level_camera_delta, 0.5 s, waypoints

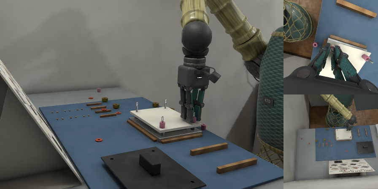R 158 275 869, 1 100 0, -88 1 -47, 15. Base. Camera 342, 1 24 97, 100 -3 0

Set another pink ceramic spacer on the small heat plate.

R500501500500500500515 B500500500
